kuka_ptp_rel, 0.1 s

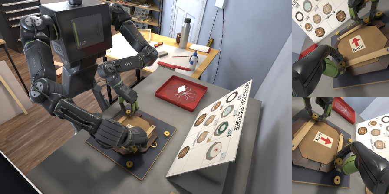R joints 64 22 -47 44 86 -84 -77, 597 -182 51, -1 0 -100, 5 100 0, 17, tips 15 31 124, 24 62 125, 6 63 125, -10 40 63, -21 39 56. L joints 59 2 -82 97 23 -110 101, 435 -62 52, 0 0 -100, -94 -35 0, 16, tips 15 -31 124, 24 -62 125, 6 -63 125, -9 -40 62, -21 -40 56. Torso joints 461. Base. Camera 879 -453 632, -50 59 -64, 74 67 4

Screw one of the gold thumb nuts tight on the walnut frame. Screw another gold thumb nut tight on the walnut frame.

R: PTP_REL {A1 -3.08, A2 3.10, A3 0.23, A4 8.39, A5 -3.79, A6 5.39, A7 12.90}
R: GRIP(2.0)
L: PTP_REL {A1 0.97, A2 3.54, A3 -0.87, A4 2.86, A5 1.20, A6 7.27, A7 -7.81}
L: GRIP(1.4)
L: SET_thumb({thumb_x 0.1, thumb_y 4.4, thumb_z 2.6})
L: SET_index({index_x 0.2, index_y -2.9, index_z 1.2})
L: SET_middle({middle_x 0.2, middle_y -1.7, middle_z 1.6})
L: SET_ring({ring_x 0.0, ring_y -0.1, ring_z -1.7})
L: SET_little({little_x 0.0, little_y 0.0, little_z -0.9})
